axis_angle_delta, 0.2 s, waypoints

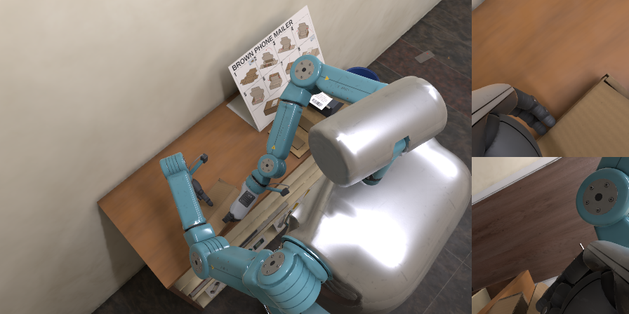R 305 147 139, 33 34 -88, -18 94 29, 0, tips 21 44 81, 17 48 125, 6 44 74. L 428 150 86, -69 -4 -72, -72 -3 69, 68, tips 15 -5 124, 22 -88 125, 4 -88 125. Base. Camera 1 367 1223, 35 -32 -88, -75 -66 -6

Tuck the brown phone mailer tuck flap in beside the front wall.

right position: 0.4 0.1 -0.2; thumb: 0.0 0.0 0.0; index: 0.0 0.1 0.0; middle: 0.0 0.0 0.0
left position: 0.0 0.0 -0.1; rotation: 0.67 -0.74 0.05 0.5; gripper: 6.6; thumb: 0.0 -0.2 -0.1; index: -0.1 0.1 0.0; middle: 0.0 0.1 0.0
base: 0.0 0.0 0.0
